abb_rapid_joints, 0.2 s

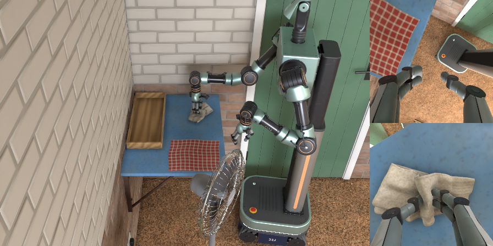R joints 32 -12 59 -5 -97 -68, 553 -118 845, -10 7 -99, 27 96 4, 11, tips 0 -21 146, 12 7 148, -12 7 148. L joints -25 17 143 25 -109 48, 275 228 941, 8 -15 -98, -87 -49 1, 36, tips 0 27 146, 12 -26 147, -12 -26 146. Torso joints 800. Base. Camera 306 1819 2322, 13 -77 -63, -99 -16 -1
T_ROB_R: MoveAbsJ [32.1,-11.6,58.8,-5.0,-96.9,-67.9], vmax, fine, tool0;
T_ROB_R: g_MoveTo 11.5;
T_ROB_R: Set_thumb [0.0,-21.4,146.3];
T_ROB_R: Set_index [11.5,7.1,147.7];
T_ROB_R: Set_middle [-11.5,7.3,147.7];
T_ROB_L: MoveAbsJ [-25.0,17.0,143.3,24.9,-109.1,47.7], vmax, fine, tool0;
T_ROB_L: g_MoveTo 36.2;
T_ROB_L: Set_thumb [0.0,27.2,145.7];
T_ROB_L: Set_index [11.5,-26.1,146.6];
T_ROB_L: Set_middle [-11.5,-26.2,146.5];
Set_torso [800.0];
Set_base [0.0,0.0,0.0];

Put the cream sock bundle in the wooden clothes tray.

T_ROB_R: MoveAbsJ [32.1,-11.4,58.4,-4.8,-96.7,-67.9], vmax, fine, tool0;
T_ROB_R: g_MoveTo 0.4;
T_ROB_R: Set_thumb [0.0,-3.7,139.4];
T_ROB_R: Set_index [11.5,-8.2,140.8];
T_ROB_R: Set_middle [-11.5,-5.6,141.0];
T_ROB_L: MoveAbsJ [-24.9,16.9,143.3,24.8,-109.2,47.6], vmax, fine, tool0;
T_ROB_L: g_MoveTo 36.6;
T_ROB_L: Set_thumb [0.0,27.6,145.7];
T_ROB_L: Set_index [11.5,-26.6,146.5];
T_ROB_L: Set_middle [-11.5,-26.9,146.8];
Set_base [0.1,-0.1,0.0];
